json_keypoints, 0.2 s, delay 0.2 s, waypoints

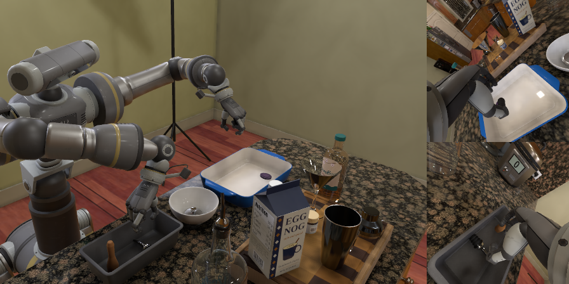R 617 -43 100, 0 0 -100, 22 -98 0, 25, tips 13 13 90, 13 66 92, 5 36 63, -8 34 56, -18 33 51. L 570 385 202, 0 0 -100, -100 4 0, 19, tips 13 -18 90, 14 -61 92, 5 -37 62, -8 -33 55, -18 -33 50. Camera 1203 -535 718, -55 71 -44, 78 62 3
{"right": {"points": [617.4, -43.3, 220.3, 612.4, -21.0, 100.3, 622.2, -65.3, 100.3], "thumb": [13.2, 13.1, 90.1], "index": [13.2, 65.7, 91.5], "middle": [5.0, 36.5, 62.5], "ring": [-8.2, 33.7, 55.9], "little": [-18.0, 32.8, 50.6]}, "left": {"points": [569.7, 385.1, 321.6, 550.3, 386.2, 201.7, 588.8, 384.6, 201.6], "thumb": [13.5, -17.8, 90.3], "index": [14.1, -61.1, 91.8], "middle": [5.2, -36.7, 62.2], "ring": [-8.3, -33.3, 55.2], "little": [-18.0, -33.0, 49.7]}}

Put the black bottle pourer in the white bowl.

{"right": {"points": [618.7, -41.6, 174.7, 619.0, -18.5, 54.8, 618.2, -64.6, 54.7], "thumb": [13.1, 12.3, 91.0], "index": [13.1, 65.9, 91.6], "middle": [5.0, 36.5, 62.8], "ring": [-8.5, 33.8, 56.3], "little": [-17.6, 33.6, 50.3]}, "left": {"points": [569.9, 384.3, 321.3, 550.4, 385.9, 201.4, 589.2, 384.0, 201.3], "thumb": [13.7, -17.1, 90.4], "index": [13.8, -61.9, 91.0], "middle": [5.2, -36.9, 61.8], "ring": [-8.5, -33.5, 53.7], "little": [-17.4, -33.0, 48.9]}}
